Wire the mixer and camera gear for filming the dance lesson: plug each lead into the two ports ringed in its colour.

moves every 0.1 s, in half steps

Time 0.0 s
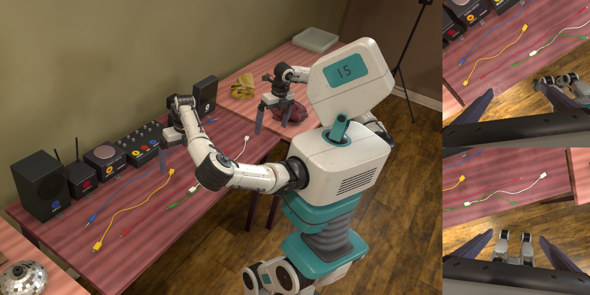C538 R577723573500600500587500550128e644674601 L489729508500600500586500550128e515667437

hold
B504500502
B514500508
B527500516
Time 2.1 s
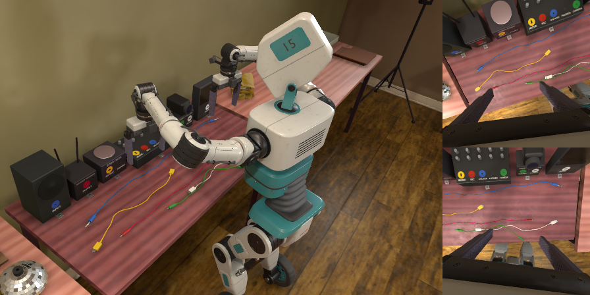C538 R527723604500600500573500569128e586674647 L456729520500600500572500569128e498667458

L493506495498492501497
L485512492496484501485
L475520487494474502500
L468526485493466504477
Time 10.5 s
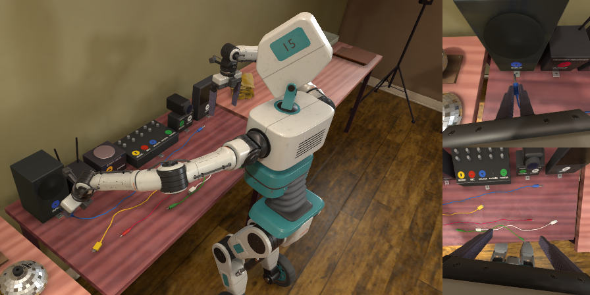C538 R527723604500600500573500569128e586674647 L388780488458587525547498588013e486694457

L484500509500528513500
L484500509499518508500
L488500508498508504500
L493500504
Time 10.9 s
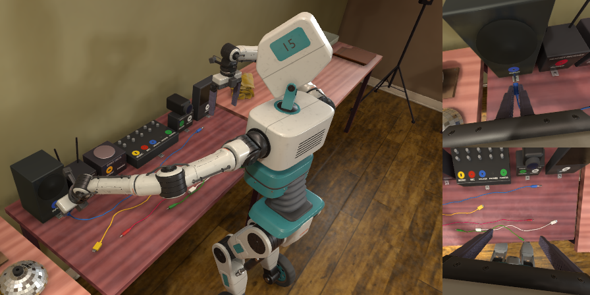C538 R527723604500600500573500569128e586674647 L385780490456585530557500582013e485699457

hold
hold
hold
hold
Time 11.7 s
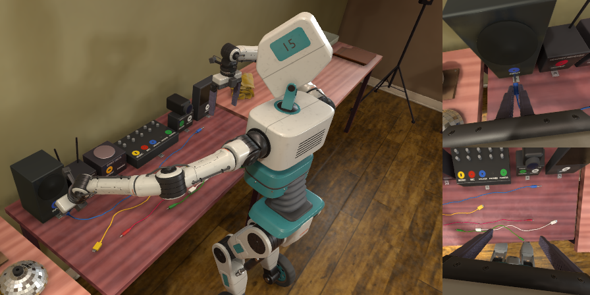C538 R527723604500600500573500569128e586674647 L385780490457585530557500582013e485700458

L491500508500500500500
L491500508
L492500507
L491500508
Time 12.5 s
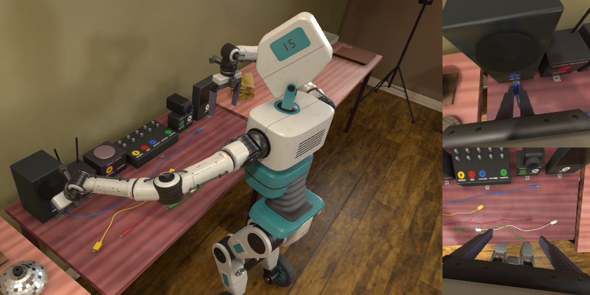C538 R527723604500600500573500569128e586674647 L381780493457585530557500582013e483709460

L490500506
L490500506
L490500506
L488500508
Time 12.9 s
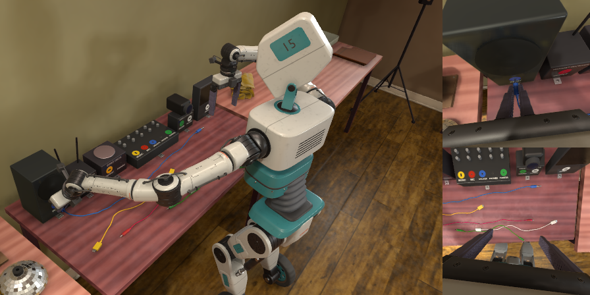C538 R527723604500600500573500569128e586674647 L379780494457585530558500582013e482712462

L489498509501500502500
L489498509503500503500
L486496512504500505500
L485494513505498506500
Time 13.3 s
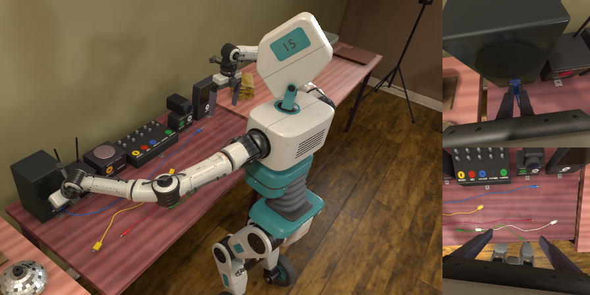C538 R527723604500600500572500569128e586674647 L377780495456585531557500582013e481715464

L485490513504498507500
L485488513504500507500
L485486516507500508500
L485484516
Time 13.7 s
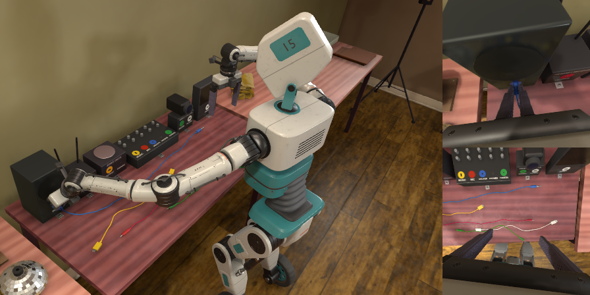C538 R527723604500600500572500569128e586674647 L376780496455584531557500582013e480715465

L480484517507500508500
L476484521508500509500
L474484522
L473484524
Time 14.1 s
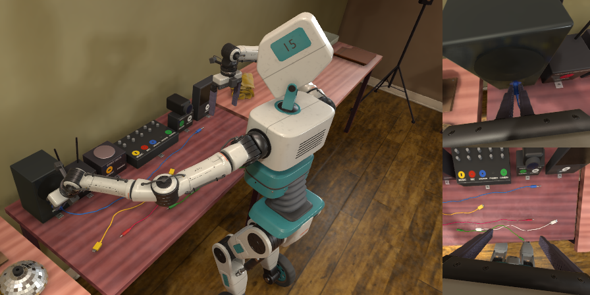C538 R527723604500600500572500569128e586674647 L376780496457585530557500582013e480717466

hold
L474484525
hold
hold
L479488518508500509500
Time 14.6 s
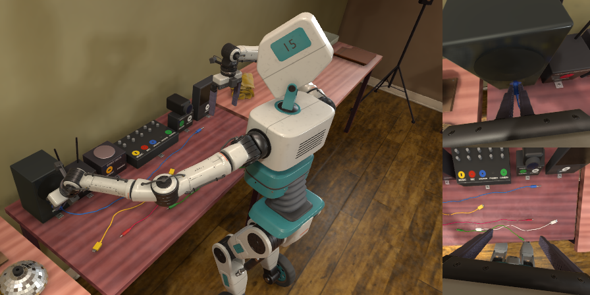C538 R527723604500600500572500569128e586674647 L376780496457585530557500582013e480717466

L488492510505500506500
L494496505503500503500
L498500501500500500500
L498500501
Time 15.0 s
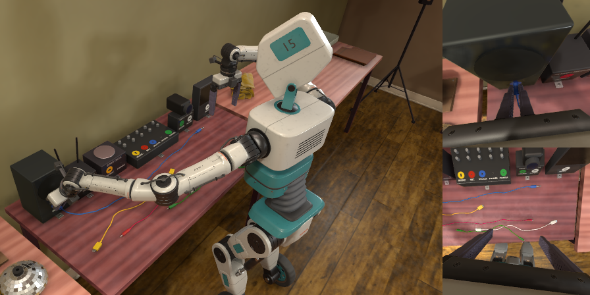C538 R527723604500600500573500569128e586674647 L376780496457585530557500582013e479716466

L498500501500500500500
L500500500
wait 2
L500500500
hold
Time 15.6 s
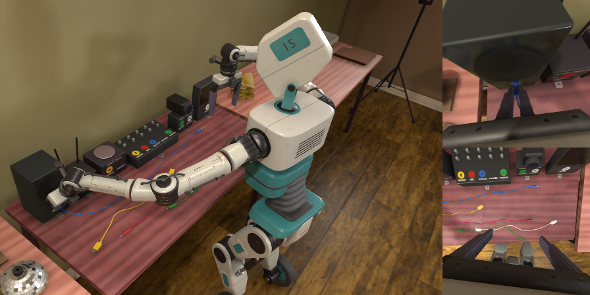C538 R527723604500600500573500569128e586674647 L376780496457585530557500582013e480716466

L500500500500500500516
L498500501
hold
hold
hold
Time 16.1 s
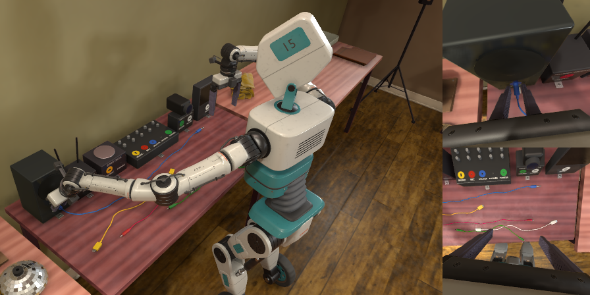C538 R527723604500600500573500569128e586674647 L376780496457585530557500582029e479717466

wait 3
L503496497
L508486493
L512474490500494497500
L521466487499484493500
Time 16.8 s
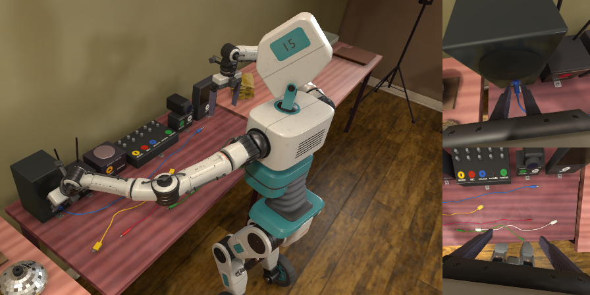C538 R527723604500600500573500569128e586674647 L378777495457585529556500583029e481714464

L525468483499476490500
L527476482500472487500
L528484481500468487500
L527488479500466487500
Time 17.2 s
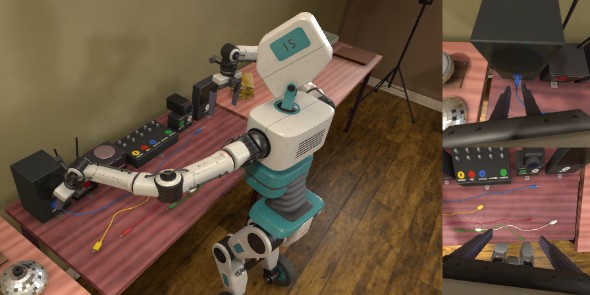C538 R527723604500600500573500569128e586674647 L383771491459589520537497593029e483705459

L529490478500466487500
L530492479498466489500
L530494479496466490500
L530496479498466491500
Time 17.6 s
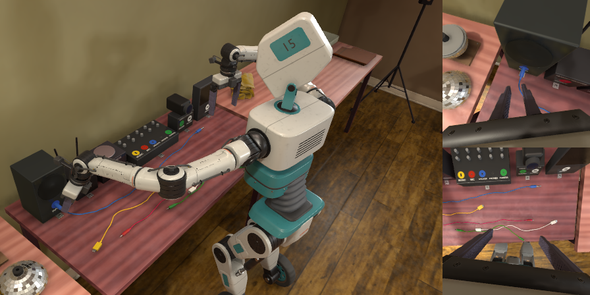C538 R527723604500600500573500569128e586674647 L390769486463593508511496599029e485699457

L530498477499466493500
L530500477498466494500
L529500478496466495503e509470498
L530500479496464495500e506472500
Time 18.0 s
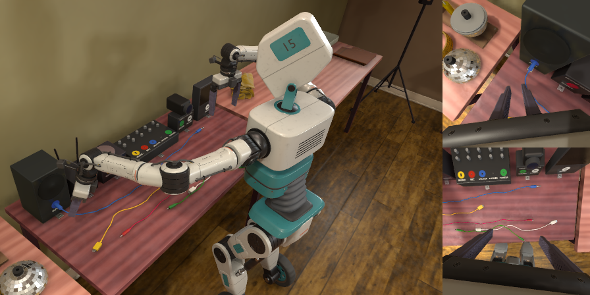C538 R527723604500600500573500569128e586674647 L396769481466594497485498599029e487692456

L530502479496464495500
L530504479496464495500
L530504477496464498500
L530504477494466500500
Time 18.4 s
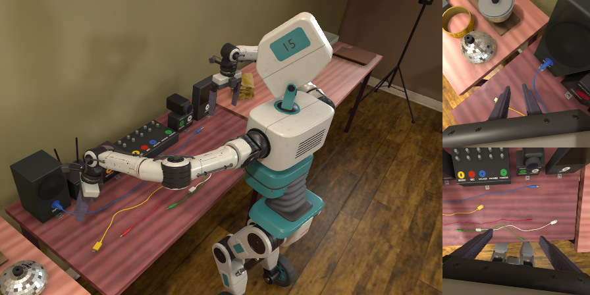C538 R527723604500600500573500569128e586674647 L403770477471594485458502591032e488688456

L529506478494466502500
L528508481494464502500
L530508479494464502500
L529510478493466504500
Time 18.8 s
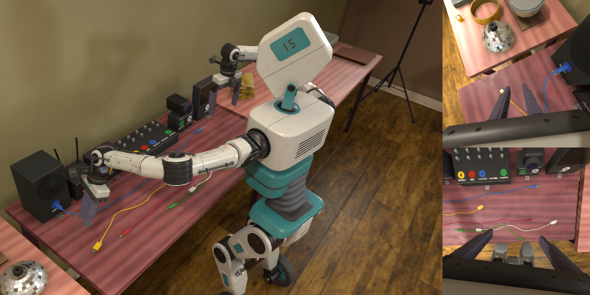C538 R527723604500600500573500569128e586674647 L409771472475593473436505576032e489685456

L529512478494466505500
L527514479494466505500
L526516481492466507503
L525518483491466508500
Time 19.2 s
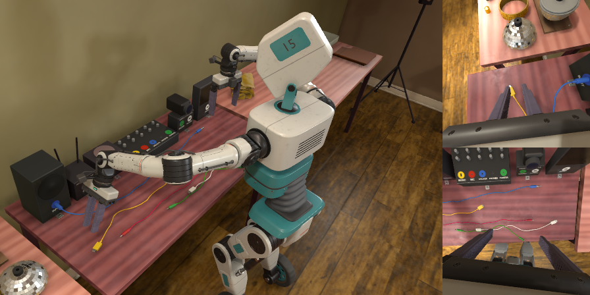C538 R527723604500600500573500569128e586674647 L415774467479590462418505557032e489685457

L524522485492466509500
L519526486492468509500
L515526490492472509500
L509524492494480508500
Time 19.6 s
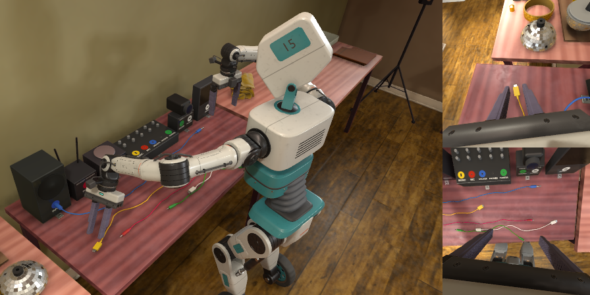C538 R527723604500600500573500569128e586674647 L419780464483586452407501535035e487689458

L503516497495488504500
hold
hold
hold
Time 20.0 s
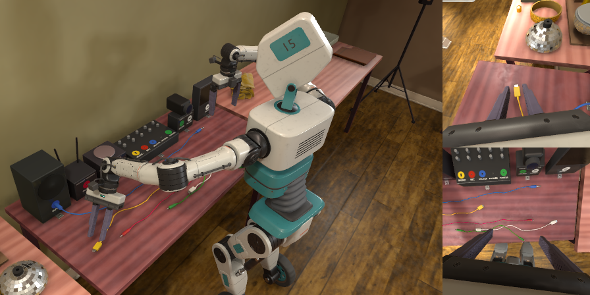C538 R527723604500600500573500569128e586674647 L420782464484585449405500530035e486693458

L500500500
hold
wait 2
L500514500500500500493
L501528502500500500492
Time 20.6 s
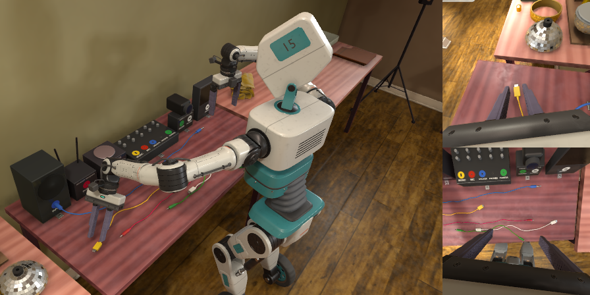C538 R527723604500600500573500569128e586674647 L420784464484585449405500530035e485693458

L503540500
L500540500
L501530502
L498518501
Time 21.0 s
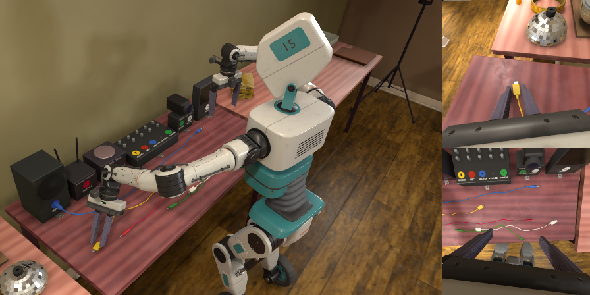C538 R527723604500600500573500569128e586674647 L420791464484585449405500530027e485699458

L487508503
L477502507500498500500
L484502506
L494502502
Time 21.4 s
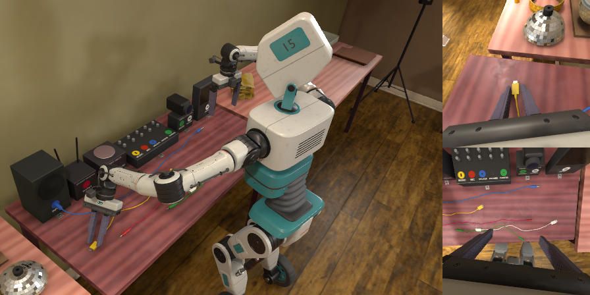C538 R527723604500600500573500569128e586674647 L417792465485585449404501529027e484706459

L500504500
L500506500
L500506500
hold
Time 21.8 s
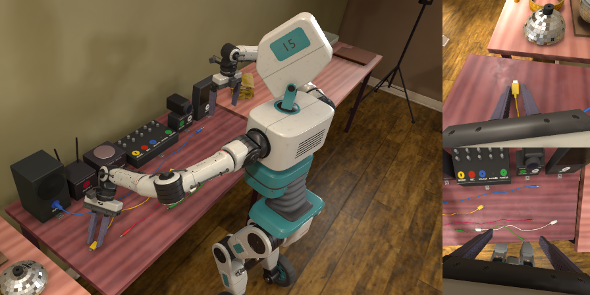C538 R527723604500600500573500569128e586674647 L417793465485585449404500530027e484707459

hold
hold
L500500500500500500473
hold
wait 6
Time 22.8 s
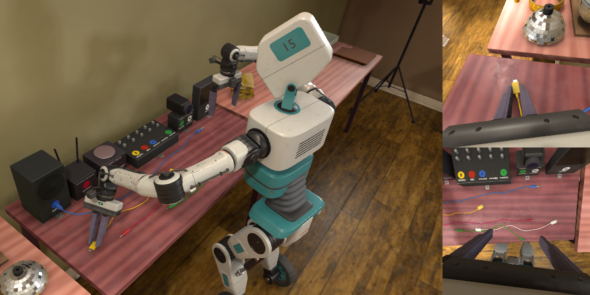C538 R527723604500600500573500569128e586674647 L417793465485585449404500530019e484707459

L500486500500502500500
L500470503502506499500
L502458514505514496500
L505456527508522491500
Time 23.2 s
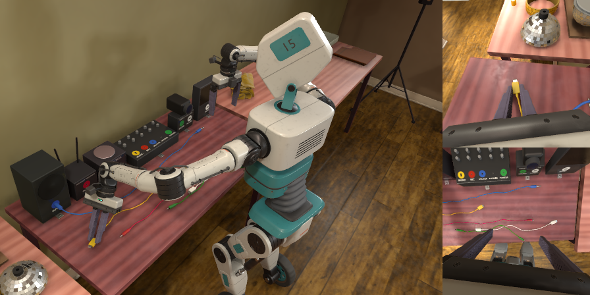C538 R527723604500600500573500569128e586674647 L417787466483586451406501535019e484700458

L507466539509530489500
L508478549509532489500
L509484553508534491500
L509488553509534492500
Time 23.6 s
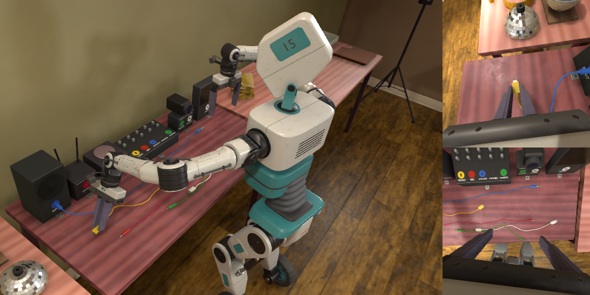C538 R527723604500600500573500569128e586674647 L419781476479590461418505556019e486692458

L509492553509534492500
L507494554509534492500
L506494556509536495500
L506494556507536496500
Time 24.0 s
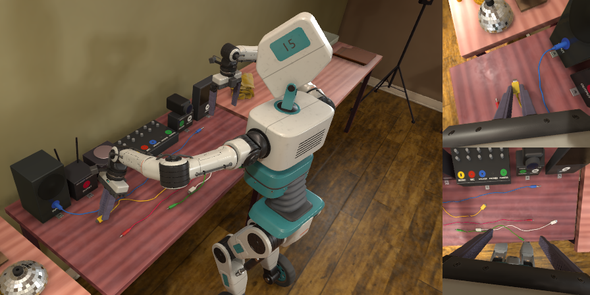C538 R527723604500600500573500569128e586674647 L421780488475593474436504577019e487689457

L507496554506536498500
L506498556506536498500
L507498554507536499500
L506498556507536499500e498492504
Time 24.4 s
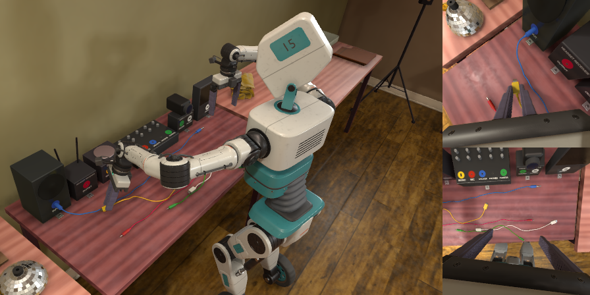C538 R527723604500600500573500569128e586674647 L422779500470594485460501591019e488688457

L506498556506536500500e498498501
L506500556505536503500
L506500556504536505500
L506500556504536505500
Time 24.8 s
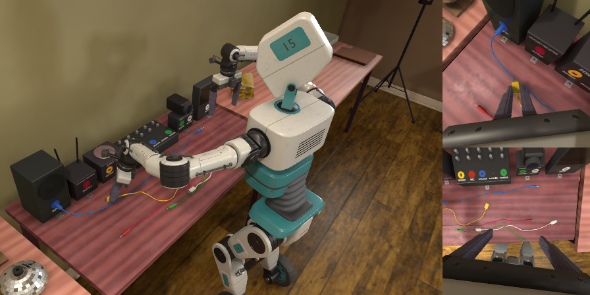C538 R527723604500600500573500569128e586674647 L424779513467594497486498599019e487689457

L503500556505534506500
L502500557504534507500
L502500557502536509500
L500502555502536509500
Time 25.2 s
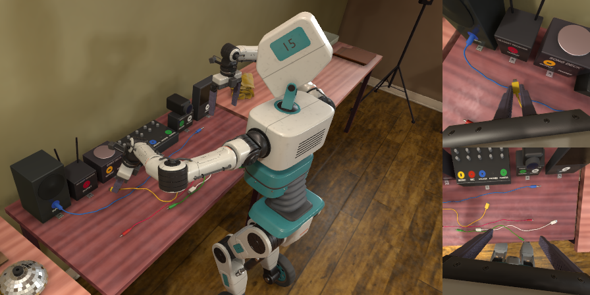C538 R527723604500600500573500569128e586674647 L424779525463592509513495599019e486693457

L500502555504534510500
L497500555502534511500
L495500555502534511500
L490502553503534513500
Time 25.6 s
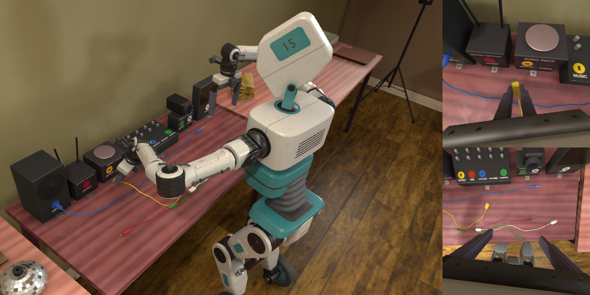C538 R527723604500600500573500569128e586674647 L424779537459589521539496592019e484701458

L484502548502530514500
L480500544500526513500
L481500533499518508500
L485500516501508504500
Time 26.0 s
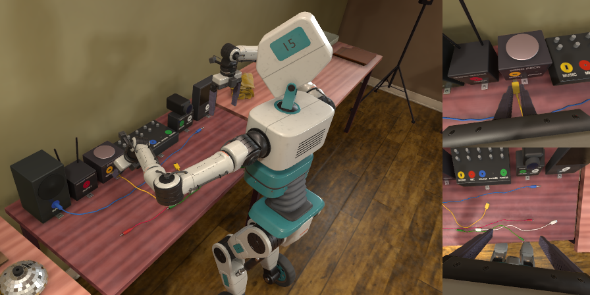C538 R527723604500600500573500569128e586674647 L420780547457585530557500582019e483711460

L492500507
hold
hold
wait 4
L497500500
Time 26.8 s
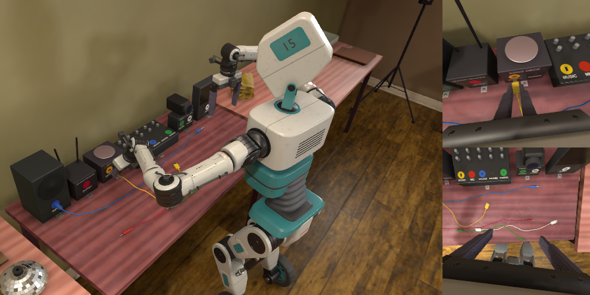C538 R527723604500600500573500569128e586674647 L419780547457585531557500582019e483712461

L493500504
L490500506
L490500506
L490500506498500501500
